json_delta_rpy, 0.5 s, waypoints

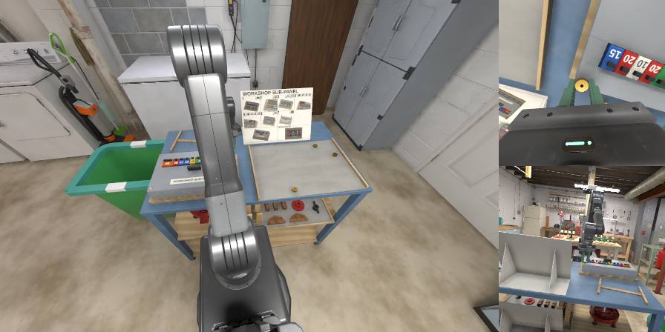R 567 -37 97, 0 0 -100, -35 94 0, 25. Camera -90 -14 667, 66 -12 -74, -18 -98 0

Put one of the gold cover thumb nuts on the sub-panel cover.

{"arm": {"position": {"x": -1.0, "y": -0.2, "z": -1.8}, "rotation": {"roll": 0.1, "pitch": 0.0, "yaw": -67.8}, "grip": 0.00}}
